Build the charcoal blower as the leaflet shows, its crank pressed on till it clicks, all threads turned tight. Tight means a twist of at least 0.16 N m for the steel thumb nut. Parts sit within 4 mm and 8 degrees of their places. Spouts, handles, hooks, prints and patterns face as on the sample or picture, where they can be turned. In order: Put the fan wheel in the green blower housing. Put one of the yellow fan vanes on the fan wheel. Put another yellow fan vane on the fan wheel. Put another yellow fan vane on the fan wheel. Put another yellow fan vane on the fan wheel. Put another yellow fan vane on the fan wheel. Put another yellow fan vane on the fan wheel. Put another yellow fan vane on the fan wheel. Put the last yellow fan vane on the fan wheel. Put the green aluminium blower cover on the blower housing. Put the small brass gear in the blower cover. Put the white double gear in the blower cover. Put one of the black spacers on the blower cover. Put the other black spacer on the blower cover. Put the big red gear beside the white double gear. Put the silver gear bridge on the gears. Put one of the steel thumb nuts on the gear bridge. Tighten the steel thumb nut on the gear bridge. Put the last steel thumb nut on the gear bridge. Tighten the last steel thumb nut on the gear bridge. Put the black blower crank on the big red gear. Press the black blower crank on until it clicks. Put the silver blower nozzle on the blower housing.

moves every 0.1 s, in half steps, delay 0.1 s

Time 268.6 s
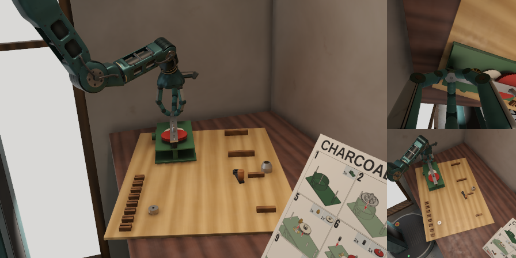C521 R475615590500600500476500403018t500482652i515508652m485509652e420566532

R502500500500550500500t500524487i473483480m526484481
R502498500500528500500t500526485i470482477m529482478
Rt500528483i467480474m532481475
Ri467480474m532481475
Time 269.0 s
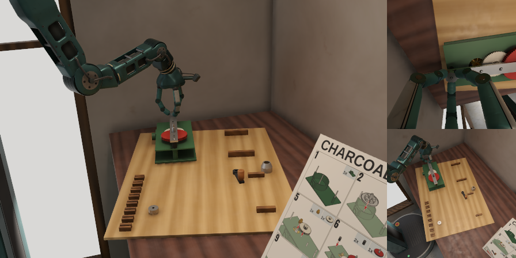C521 R475615590500600500442500418018t500483652i515509652m485509652e417567531

Ri467480474
Rt500521489i473484482m525485483
R500496498t500508497i490494496m509494496
Rt500499500i501500500m499500500
R500496500t500499500
Rt500499499i501501499m499501499
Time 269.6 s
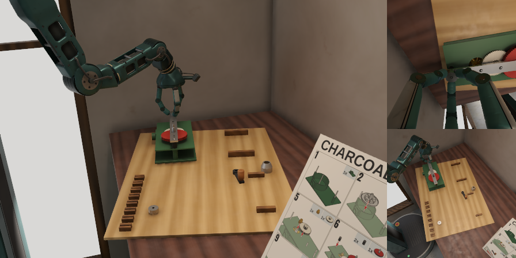C521 R475615590500600500441500419021t500481653i516509653m484509652e417567531

Rt500499499i501501499m499501499
R498500500500496500500t500495499i505503499m496502499
R498500500500480500500t500493500i506504500m494504500
R498500498500458500500m496503500
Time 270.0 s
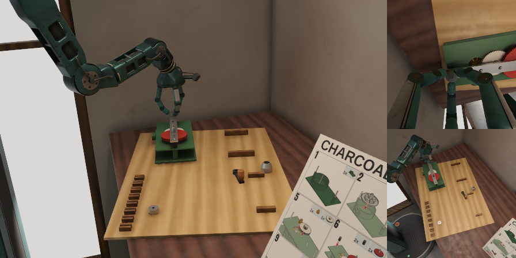C521 R475614590500600500444500417028t500477652i519511652m480511651e417567531

R500500498500432502500m498501501
R500502498500410502500
R502500500500400500500
R502500500500398500500
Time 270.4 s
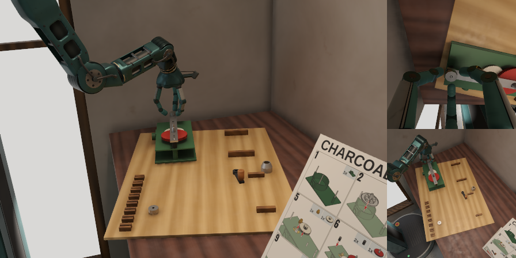C521 R475615590500600500493500400037t500473652i523513652m477513652e423564533

R502500500500398500500
R502500500502400500500
R502498502502398500500
R500498502500402500500
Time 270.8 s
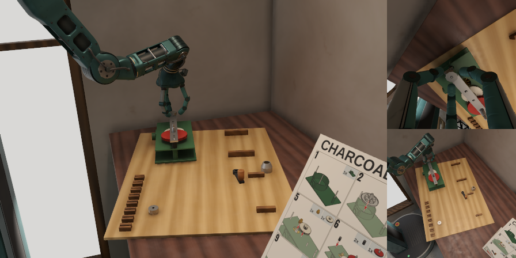C521 R475615590500600500554500416037t500473652i523514653m477513652e431559537

R500498500500420500500
R500500500500442502500
R500500500500468500500
hold
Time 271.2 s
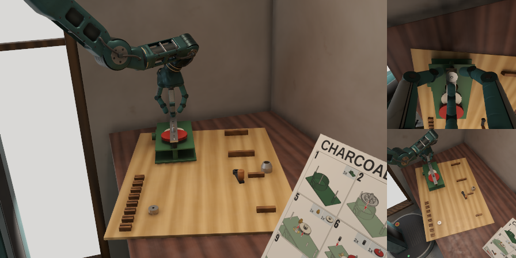C521 R475614590500600500592500460037t500473652i523514653m477513652e439551543

hold
hold
R502502500t500504500i496497500m504497500
R504504501
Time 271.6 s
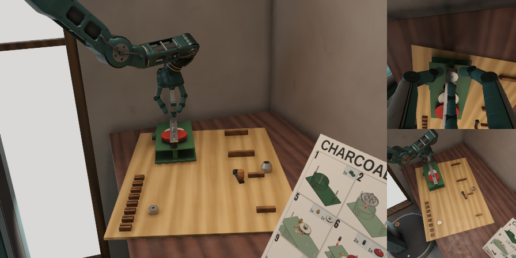C521 R475614590500600501594500465037t500473652i523514653m477513653e439551544

Rt500504500i496497500m505497500
Rt500504500i495497500m505497500
Rt500504500m505497500
Rt500504500i495497500m505497500
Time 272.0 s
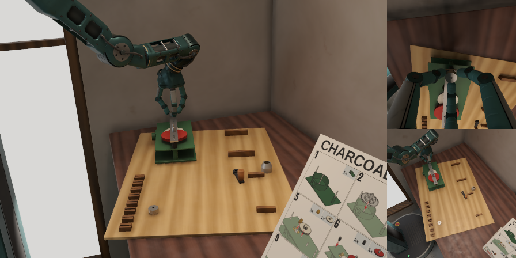C521 R476615590500600500593500464023t500479652i517510653m483510653e439550544

Rt500502500i495497499m500500499
R500500500500502500500t500505498i492495496m508495496
R498500500500512502500t500516492i480488487m522487486
R498500500500524502500t500520489i475486483m527485482
R498500500500540500500t500520489i475485482m527484481
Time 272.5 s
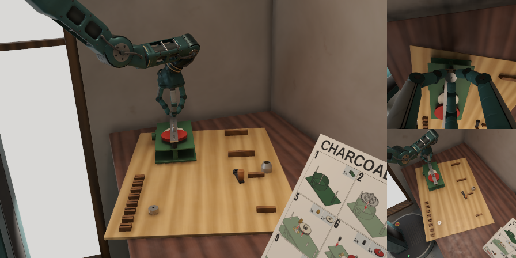C521 R476615590500600500591501459019t500481652i515509652m485509652e439551543

R498498500500550500500t500523487i472484480m529483479
R498498500500546500500t500525485i470483477m532482475
R498498502500534500500t500526484i469482475m532481474
R498498502500520500500
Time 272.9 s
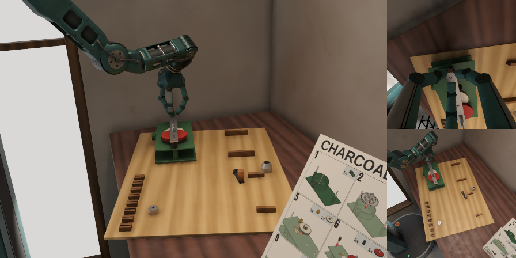C521 R476615590500600500575500433018t500481652i514508652m486508652e435556539

Rm532481474
hold
hold
R498498502500512498500
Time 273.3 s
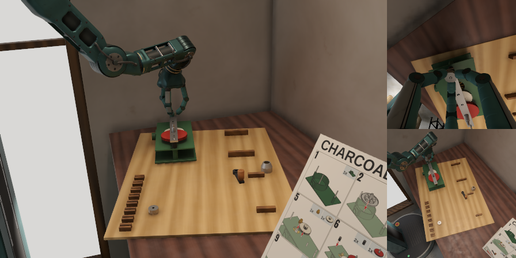C521 R476615590499600500571500429017t500481651i514508651m486508652e435556539

R498498502500526498500
R498498502500540500500
R500498502500550500500
R500498502500546500500
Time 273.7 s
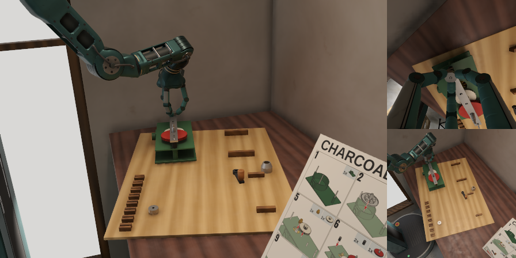C521 R476615590500600500555500417017t500481651i514508651m486508652e431559536

R500498502500536498500
R500498502500520498500
R500498502500508500500i470482477m531480475
Rm531480475
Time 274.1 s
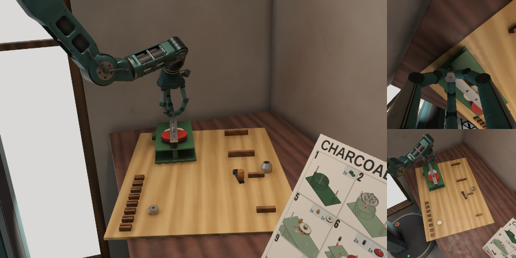C521 R475615590500600500537500407017t500481651i514508651m486508652e429561535

Rt500527484i470482477m531480475
R499498504500504498500i470482477m531480475
R499498504500512498500i470482477m531480475
R500498502500522500500i470482477m531480475
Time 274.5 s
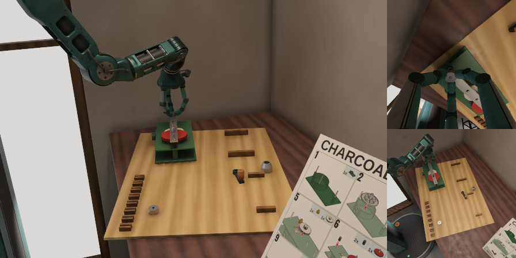C521 R475615590500600500536500407017t500481651i514508651m486508652e428561535

R500498502500538500500i470482477m531480475
R500498502500548500500i470482477m531480475
R500498502500544498500i470482477m531480475
R500498502500532498500i470481476m530480475
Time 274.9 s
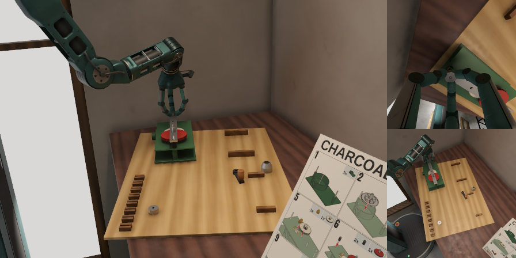C521 R475615590500600500510500400018t500481652i514508651m486508652e424564533

R500498500500518500500i470481476m530480475
Ri469481476m530480476
R502498500i469480475m530480476
Ri469480475m530480475
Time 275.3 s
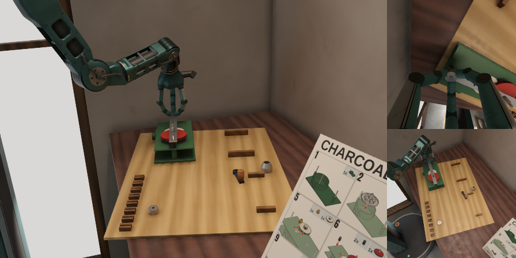C521 R475615590500600500499500400018t500481651i515509652m487508652e423564532

Rt500521489i475484483m524484483
Rt500507497i491494496m509494496
R500496500t500499500i500500501m499500500
Rt500499500i501500500
Rt500498499i501500499m499501499
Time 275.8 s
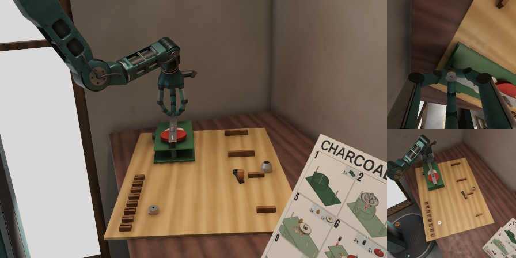C521 R476615590500600500499500400021t500480652i517510653m485509653e423564533

Rt500498500i501501499m499501500
R498498498t500495500i505503499m494503500
R498494498t500494501i505503500m493504500
R500486500t500496501
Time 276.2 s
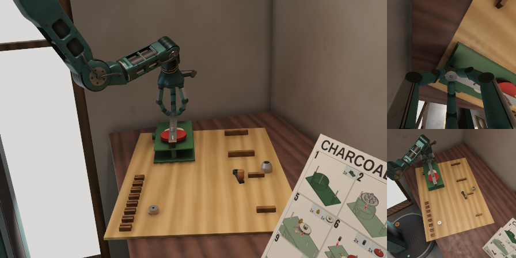C521 R475614590500600500499500400032t500475652i521512652m480511652e423564532

R500474500
R500464498
R500458490500502500500
R500456480
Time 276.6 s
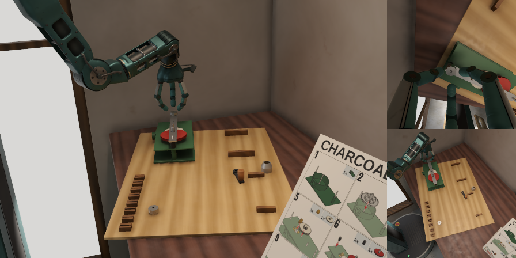C521 R475608590500600500499500400036t500473652i523513652m477513652e424564533

R497462463500504500500
R496474444500506500500
R494490422500510500500
R493504405498512502500
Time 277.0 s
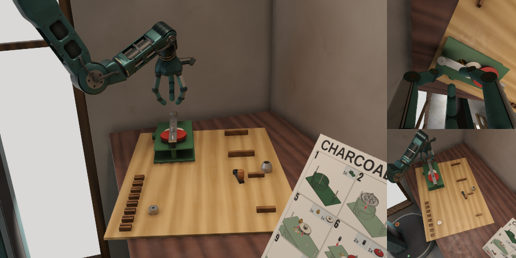C521 R475601578500600501494501400036t500473652i523513652m477513652e421567527

R494516393498514502500
R493522387500518500500
R493524385500520500500
R493524385498522500500
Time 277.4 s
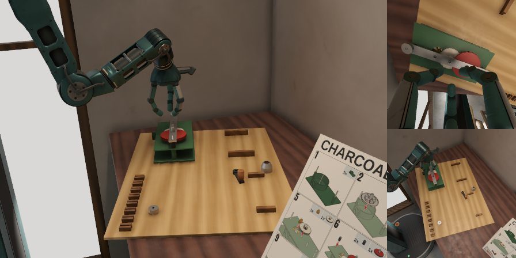C521 R473605558500600501483501401036t500473652i523513652m477513652e414570519

R493524385498524500500
R493524385498526500500
R493524383498528502500
R493524385498528502500
